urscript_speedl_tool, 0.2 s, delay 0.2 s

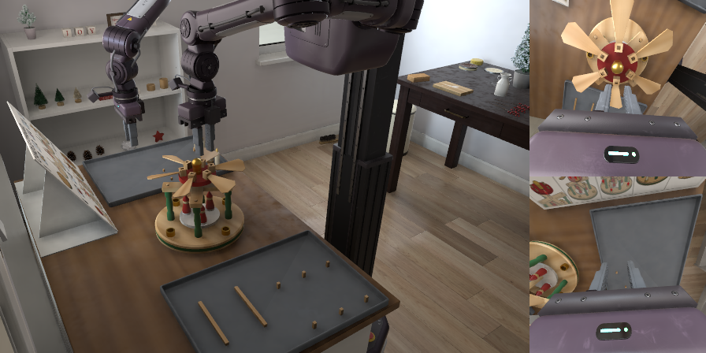R -380 579 1213, 0 100 0, -53 0 85, 34. L -137 497 997, 0 100 -1, 68 0 73, 22. Base. Camera 747, 1 50 87, 100 -2 0

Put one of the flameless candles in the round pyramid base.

speedl(in_tool([-0.005, -0.003, -0.004, 0.00, 0.00, 0.00]), a=5) # right
rq_move(176) # right
speedl(in_tool([-0.004, 0.004, -0.002, 0.00, 0.00, 0.00]), a=5) # left
rq_move(203) # left
set_base([-0.055, 0.147, -0.51])
